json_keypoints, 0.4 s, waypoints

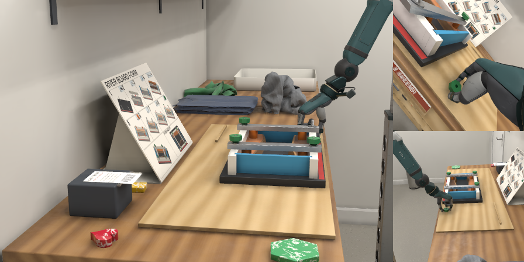R 174 -406 28, 0 0 -100, 24 -97 0, 18, tips 15 24 125, 15 71 126, 7 44 74. Base. Camera 1992 -430 462, -96 -19 -23, -19 98 -1
{"arm": {"points": [173.6, -405.8, 147.8, 169.1, -387.3, 27.8, 178.1, -424.4, 27.9], "thumb": [15.2, 24.0, 124.6], "index": [15.2, 70.7, 125.9], "middle": [6.5, 43.6, 73.8]}, "base": [0.0, 0.0, 0.000]}

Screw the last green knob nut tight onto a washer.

{"arm": {"points": [173.4, -405.4, 150.5, 171.1, -395.9, 30.5, 176.1, -415.9, 30.6], "thumb": [16.2, 37.7, 121.3], "index": [16.4, 57.1, 122.5], "middle": [6.6, 43.6, 69.1]}}
